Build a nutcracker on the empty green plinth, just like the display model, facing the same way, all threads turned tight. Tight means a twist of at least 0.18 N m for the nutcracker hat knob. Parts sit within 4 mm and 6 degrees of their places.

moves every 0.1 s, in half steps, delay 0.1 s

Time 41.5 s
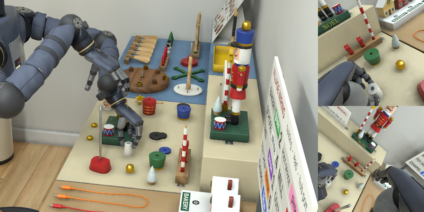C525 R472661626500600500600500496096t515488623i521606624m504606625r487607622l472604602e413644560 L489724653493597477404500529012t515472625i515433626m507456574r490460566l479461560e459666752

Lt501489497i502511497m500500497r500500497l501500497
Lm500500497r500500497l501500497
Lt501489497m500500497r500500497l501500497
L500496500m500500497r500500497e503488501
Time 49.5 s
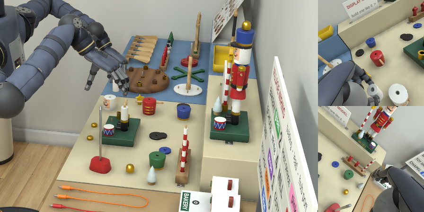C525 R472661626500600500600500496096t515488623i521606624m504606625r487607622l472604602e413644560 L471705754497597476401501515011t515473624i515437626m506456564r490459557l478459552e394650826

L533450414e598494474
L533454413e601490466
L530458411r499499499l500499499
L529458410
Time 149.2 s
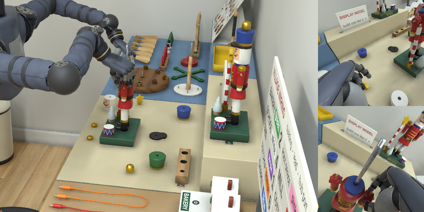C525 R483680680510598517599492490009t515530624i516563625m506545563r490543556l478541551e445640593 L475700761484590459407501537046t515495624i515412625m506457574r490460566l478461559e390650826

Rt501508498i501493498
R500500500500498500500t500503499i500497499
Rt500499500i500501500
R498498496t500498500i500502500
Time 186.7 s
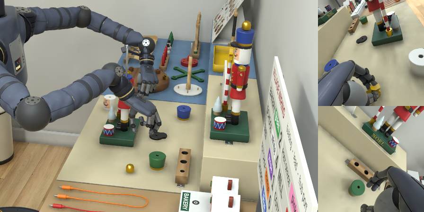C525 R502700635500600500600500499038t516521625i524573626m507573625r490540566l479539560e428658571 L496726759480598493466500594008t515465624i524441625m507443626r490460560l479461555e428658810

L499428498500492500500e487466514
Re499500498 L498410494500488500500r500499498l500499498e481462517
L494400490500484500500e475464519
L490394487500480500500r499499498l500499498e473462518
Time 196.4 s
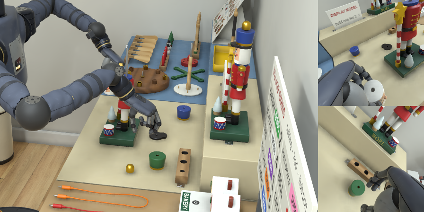C525 R502700635500600500600500499038t516521625i524573626m507573625r490540566l479539560e428658571 L466700746488593464405500532030t515486625i515426625m506456565r490459558l479459552e391648826

L508394488500510500500
L510396483500512500500m500499499r499498499l500499499e529474492
L513396479498512501500e540464487
L516398476500514500500
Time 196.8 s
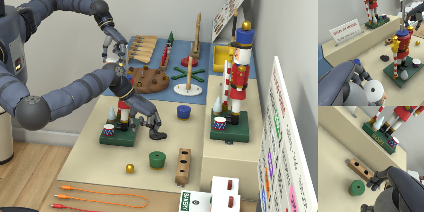C525 R502700635500600500600500499038t516521625i524573626m507573625r490540566l479539560e428658571 L468676743486593465408501539030t515486625i515426626m506456563r490458556l478459551e397643825

L518400471500518500500
L521402463500520500500
L525406457500520500500
L525412446500522500500e569446458
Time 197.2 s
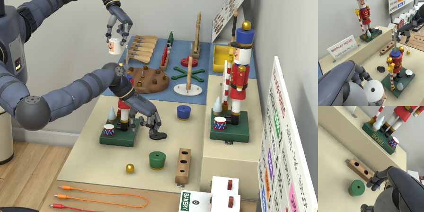C525 R502700635500600500600500499038t516521625i524573626m507573625r490540566l479539560e428658571 L472654736481593468414501551030t515486625i515426626m506455563r490457556l478458551e410633819

L526418437500524500500e570442449
L527428426500524500500
L525442416498522501500
L524458407498520501500
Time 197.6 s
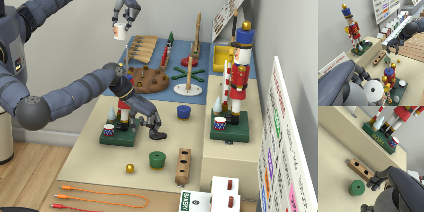C525 R502700635500600500600500499038t516521625i524573626m507573625r490540566l479539560e428658571 L478637721475593472425500566030t515486625i515426626m506455563r490457556l478458551e426622806

L524470401500520500500e563464423
L523480399499520498500e559466419
L521488405499518498500
L516498424500514500500t500488498
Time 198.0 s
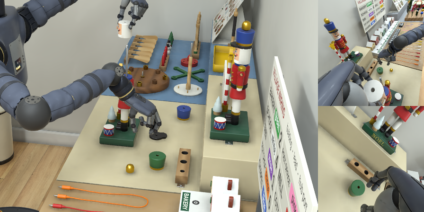C525 R502700635500600500600500499038t516521625i524573626m507573625r490540566l479539560e428658571 L483631700471593476436500577030t515486625i515426626m506455563r490457556l478458551e440615789

L511506448498510501500
L505504476
hold
L499498503499500498500
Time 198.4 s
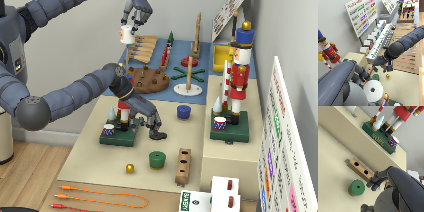C525 R502700635500600500600500499038t516521625i524573626m507573625r490540566l479539560e428658571 L485632690469592478441500581030t515486624i515426626m506455563r490457556l478458551e444616783

hold
hold
L498504496499498503500
L496508495495498504500
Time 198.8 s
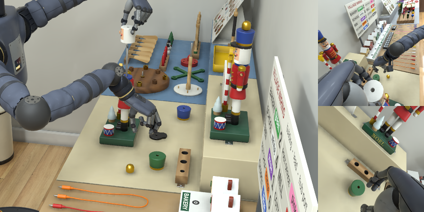C525 R502700635500600500600500499038t516521625i524573626m507573625r490540566l479539560e428658571 L485632690470593477441501581030t515486624i515426626m506455563r490457556l478458551e444616783

L497510497
L500512500
L500514500
L500514500
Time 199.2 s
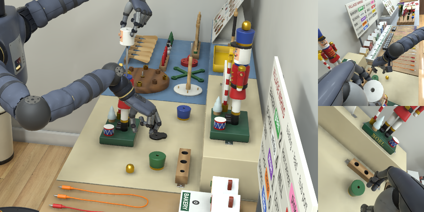C525 R502700635500600500600500499038t516521625i524573626m507573625r490540566l479539560e428658571 L484634689468592475441501580030t515486624i515426626m506455563r490457556l478458551e444618784

hold
hold
hold
L497524499
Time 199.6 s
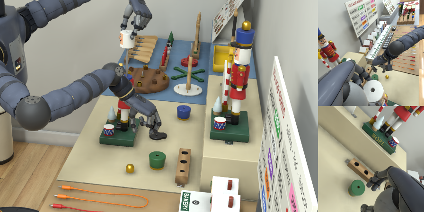C525 R502700635500600500600500499038t516521625i524573626m507573625r490540566l479539560e428658571 L484636690468592475441501580030t515486624i515426626m506455563r490457556l478458551e444618784

L500550500e499516513
L501564502
L501566502
L500566500
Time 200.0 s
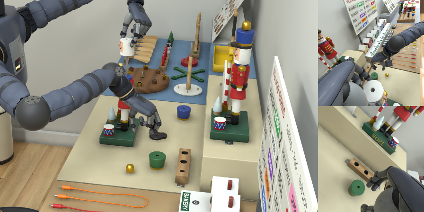C525 R502700635500600500600500499038t516521625i524573626m507573625r490540566l479539560e428658571 L484647690468592475441501581030t515486624i515426626m506455563r490457556l478458551e445623787

L500562500
L498554501e499518509
L497546499
L500532500
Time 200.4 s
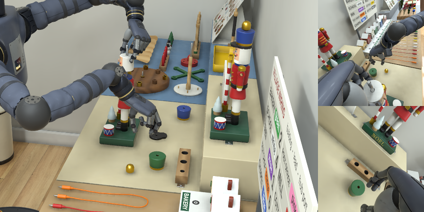C525 R502700635500600500600500499038t516521625i524573626m507573625r490540566l479539560e428658571 L484660690468592475441501581030t515486624i515426626m506455563r490457556l478458551e445628789

L500520500
L500510500
hold
hold
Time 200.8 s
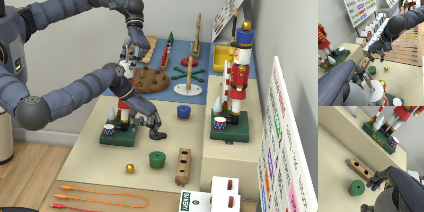C525 R502700635500600500600500499038t516521625i524573626m507573625r490540566l479539560e428658571 L484664689468592475441501581030t515486624i515426626m506455563r490457556l478458551e445630789

L500500500500498500500t500491499i501509498
Lt500497500i500503500
L498500501500498500500t500501500i500499500
Lt500502500i500498500
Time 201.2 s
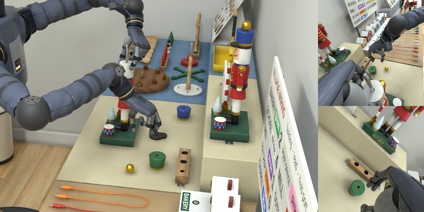C525 R502700635500600500600500499038t516521625i524573626m507573625r490540566l479539560e428658571 L484664689469592475440501580032t514487624i514425626m506455563r490457556l478458551e445629790

Lt500503500i500497500
L503500501502502499500t500504500i500496500
L512498508503512497500t500506500i500490500m500501505r500500503l500502504
L529498516504522494500t500503500m500501506r500501504l500501503
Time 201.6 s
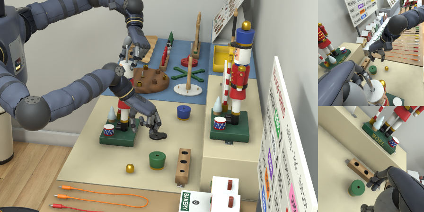C525 R502700635500600500600500499038t516521625i524573626m507573625r490540566l479539560e428658571 L485664690469592477443501582039t514491624i514420626m506456564r490458557l478459551e446630789

L553510528506528493500m500500506r500502507l501502506
L574528532505532491500m500500506r500501504l501500503
L578552515505530491500t501499500m500500505r500499503l500500503e534530447
L570570492505526491500m500500504r500500502l500500502e536532435
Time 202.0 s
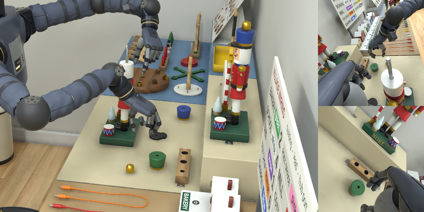C525 R502700635500600500600500499038t516521625i524573626m507573625r490540566l479539560e428658571 L500670696470595487462500593043t515493624i514414626m506456572r490459563l478460557e452636780

L560582477503520492500m500500502r500500502e531540435
L547588474501516493500
L536594478501514493500r500500501l501500501
L526600485502512495500r500501501
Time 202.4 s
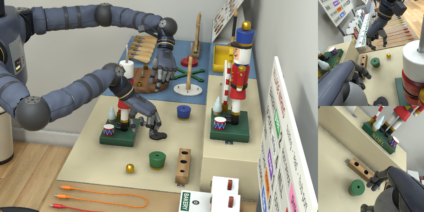C525 R502700635500600500600500499038t516521625i524573626m507573625r490540566l479539560e428658571 L511689691473596493475500597042t515492624i514414626m506456574r490459565l478460558e458646766

L518604490502508495500e508550466
L512604493500506496500r500501501e504548472
L508602494501506497500l500501501e500550470
L505596496501506497500e498552470
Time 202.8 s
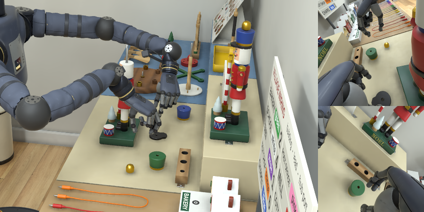C525 R502700635500600500600500499038t516521625i524573626m507573625r490540566l479539560e428658571 L514713690475597495481500598042t515492624i514414626m506456574r490460566l479461559e459658759

L503576497e499540477
L500556500499502498500
L498528501
hold
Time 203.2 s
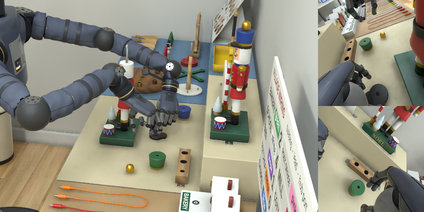C525 R502700635500600500600500499038t516521625i524573626m507573625r490540566l479539560e428658571 L514725689476597496484500599042t515492624i514414626m506456574r490460566l479461560e459665755

hold
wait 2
L501500502t500502500i501497500
Lt499508501i500491500
L500500500t500515500i501487500
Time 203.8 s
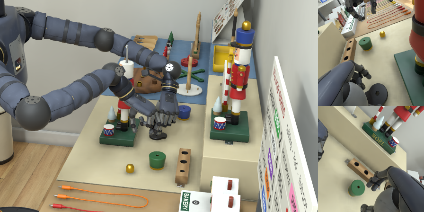C525 R502700635500600500600500499038t516521625i524573626m507573625r490540566l479539560e428658571 L514725689476597496483500599044t515493624i515412626m506456574r490460566l479461560e459665755

Lt500516499i500485499
Lt500512498i500490498
hold
hold
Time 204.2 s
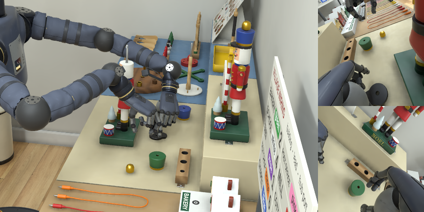C525 R502700635500600500600500499038t516521625i524573626m507573625r490540566l479539560e428658571 L514725689476597496483500599071t515511623i515395624m506456574r490460566l479461560e459665755

hold
Lt500497501i500504501
L500500500500498500500t500489501i500512501
Li500512501
Lt500489500i500513495
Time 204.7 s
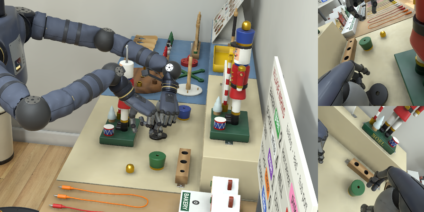C525 R502700635500600500600500499038t516521625i524573626m507573625r490540566l479539560e428658571 L514725689476597495483500598057t515503625i515406625m506456574r490460566l479461560e459665755

Lt500491496i500510491
Lt500490491
Lt500495493i500502494
Lt500498495
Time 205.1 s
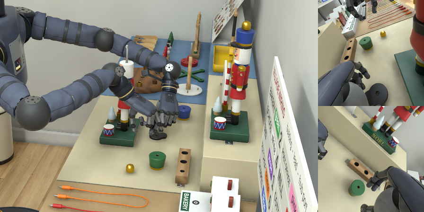C525 R502700635500600500600500499038t516521625i524573626m507573625r490540566l479539560e428658571 L514725689476597495483500598040t515491617i515416616m506456574r490460566l479461560e459665755

Lt500498499i500502499
Lt499498497i500501500
Lt500499498i500500501
L500502500i500499500
